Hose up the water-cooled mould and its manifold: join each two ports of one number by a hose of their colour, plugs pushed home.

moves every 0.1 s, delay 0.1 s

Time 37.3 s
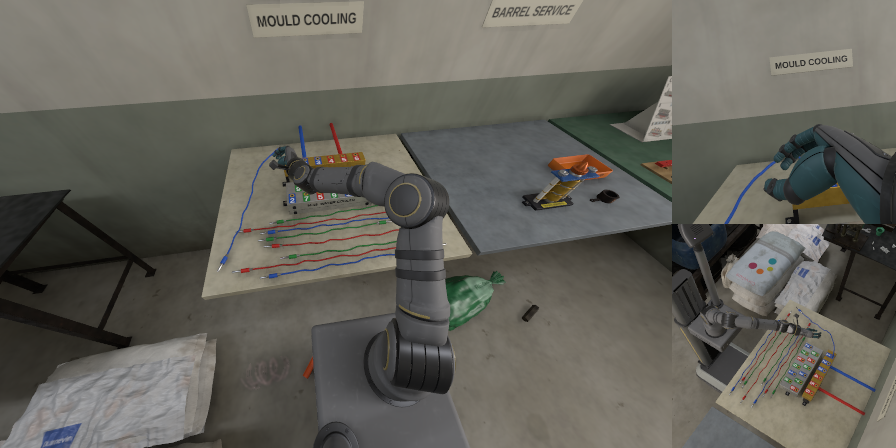C552 R451617404422553535521470593021t513522604i520556606m506557605e538573315 E491552

R482505472504484483500
R482506471504484483500
R481506471504484483500
R481507471504483484500
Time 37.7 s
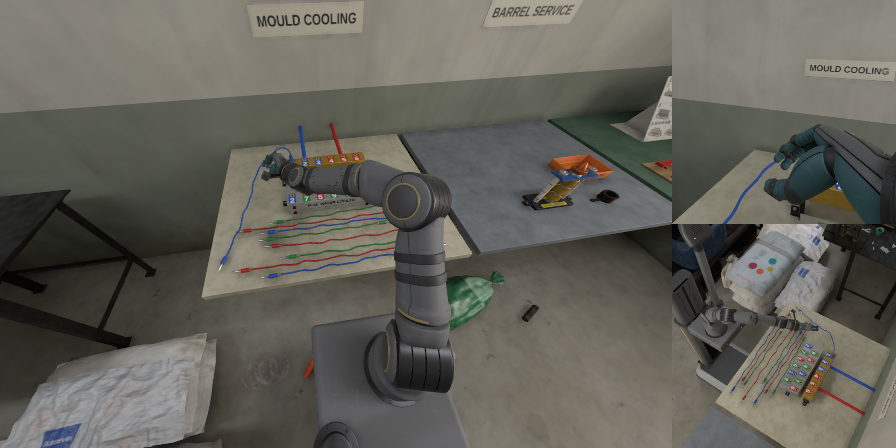C552 R446619393429567524496463593021t513522604i520556606m506557605e535569311 E491552

R480508471504483484500
R480510471503482485500
R480511471503482485500
R479512470503481485500
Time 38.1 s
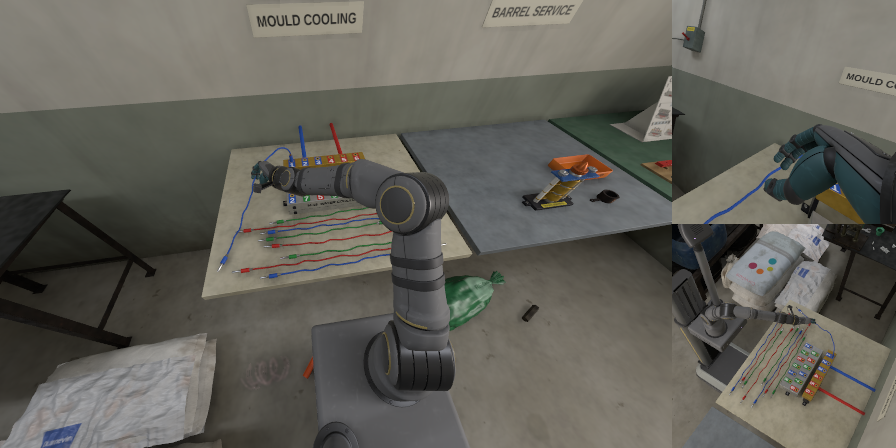C552 R439622382440578514471462588021t513522604i520556606m506557605e532566307 E491552

R479513470504481486500
R479515471503481486500
R479517472503481487500
R478519472502480487500
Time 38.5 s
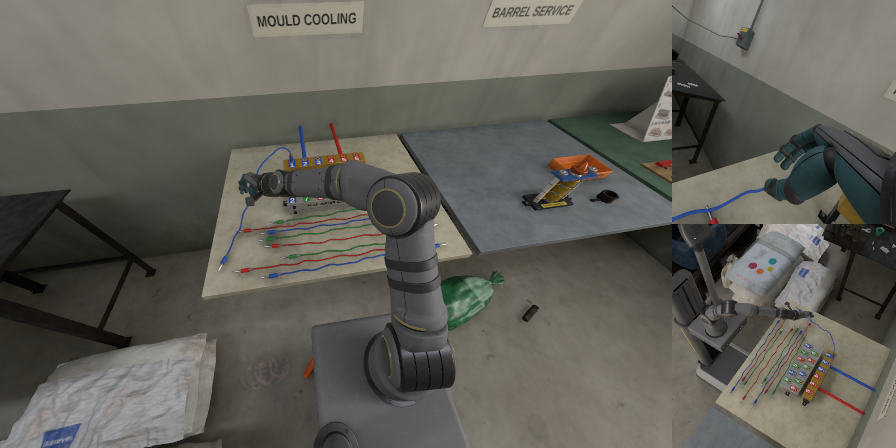C552 R433627371452587505446466577021t513522604i520556606m506557605e528565306 E491552

R478521472502480488500
R478524473502479489500
R478526474502479489500
R478528475501479489500
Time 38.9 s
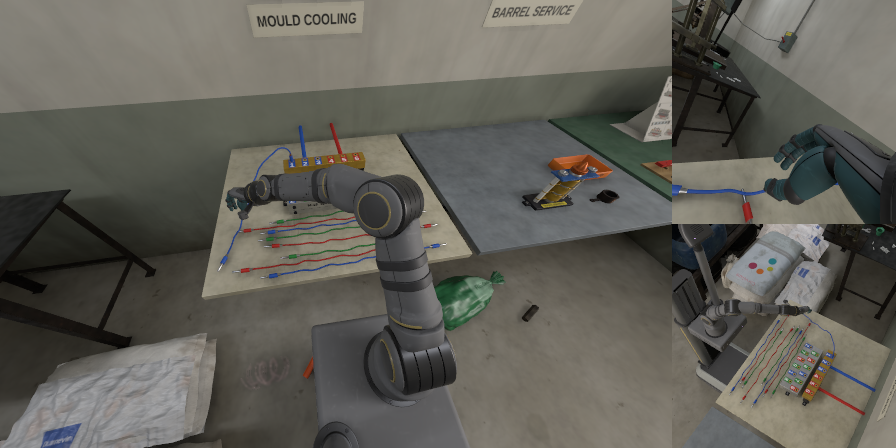C552 R426634361465594498425473560021t513522604i520556606m506557605e523568308 E491552

R478529475501479489500
R478530475502479490500
R479532476502478491500
R479533477502478491500
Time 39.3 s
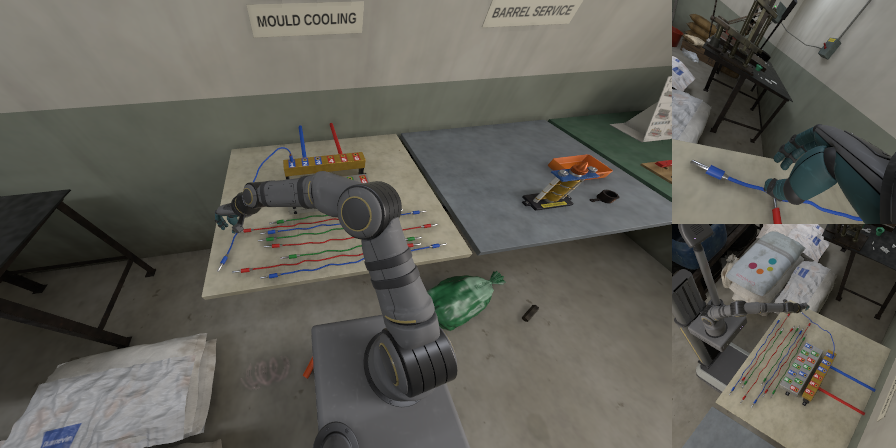C552 R419644352479597493409483538021t513522604i520556606m506557605e516575311 E491552

R479533478502479492500
R481530480502481493500
R485524484501484494500
R490516490501490496500
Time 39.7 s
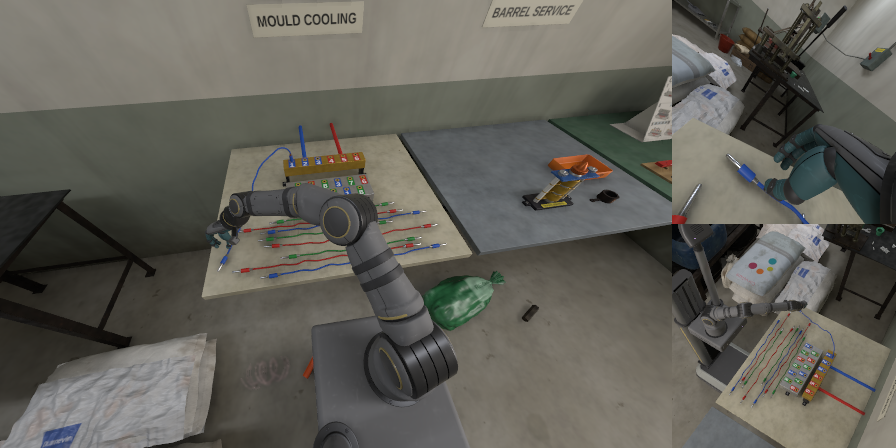C552 R412655344491599491401492514021t513522604i520556606m506557605e508585314 E491552

hold
R498503499
hold
hold
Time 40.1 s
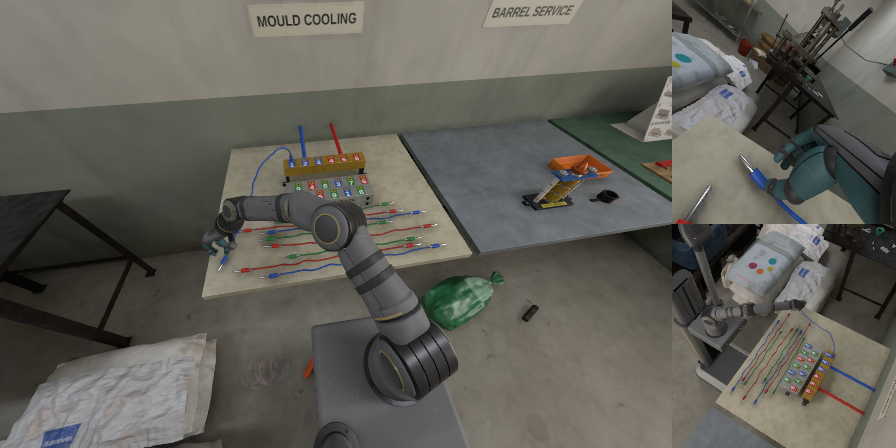C552 R409659341495600492400496505021t513522604i520556606m506557605e504589314 E491552

hold
R500513500500498500500
R499525500499496500500
R499532500
R499528500
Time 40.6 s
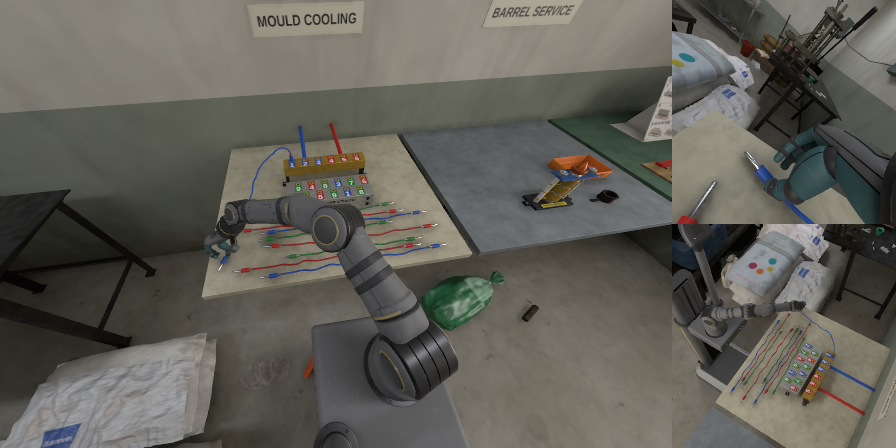C552 R409664341495600491400496502021t513522604i520556606m506557605e504591315 E491552

R500519500
hold
hold
Rt499500500
hold
